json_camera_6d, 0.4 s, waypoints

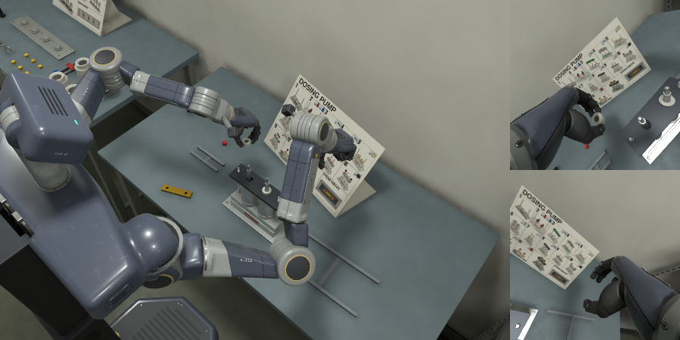R 199 -28 1142, 0 61 79, 79 -49 37, 43, tips 15 18 125, 23 76 126, 6 76 126, -10 40 67, -21 39 59. L -26 -89 1320, 1 60 80, -86 42 -30, 20, tips 16 -29 124, 24 -64 125, 6 -64 125, -10 -43 56, -22 -42 51. Base. Camera 2123, 0 -61 -79
{"right": {"position": [0.199, -0.028, 1.142], "rotation": [-0.618, -0.622, 0.481, 0.786, -0.492, 0.373], "gripper": 0.043, "thumb": [0.015, 0.018, 0.125], "index": [0.023, 0.076, 0.126], "middle": [0.006, 0.076, 0.126], "ring": [-0.010, 0.040, 0.067], "little": [-0.021, 0.039, 0.059]}, "left": {"position": [-0.026, -0.089, 1.320], "rotation": [0.516, 0.680, -0.521, -0.857, 0.417, -0.304], "gripper": 0.020, "thumb": [0.016, -0.029, 0.124], "index": [0.024, -0.064, 0.125], "middle": [0.006, -0.064, 0.125], "ring": [-0.010, -0.043, 0.056], "little": [-0.022, -0.042, 0.051]}, "base": [0.000, 0.000, 0.000]}

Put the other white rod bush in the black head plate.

{"right": {"position": [0.200, -0.028, 1.141], "rotation": [-0.618, -0.621, 0.482, 0.786, -0.493, 0.373], "gripper": 0.043, "thumb": [0.015, 0.018, 0.125], "index": [0.023, 0.076, 0.126], "middle": [0.006, 0.076, 0.126], "ring": [-0.010, 0.039, 0.066], "little": [-0.022, 0.039, 0.059]}, "left": {"position": [-0.017, -0.050, 1.255], "rotation": [0.485, 0.694, -0.532, -0.874, 0.386, -0.294], "gripper": 0.006, "thumb": [0.016, -0.039, 0.122], "index": [0.023, -0.059, 0.124], "middle": [0.006, -0.057, 0.123], "ring": [-0.010, -0.043, 0.055], "little": [-0.021, -0.041, 0.052]}, "base": [0.000, 0.000, 0.000]}
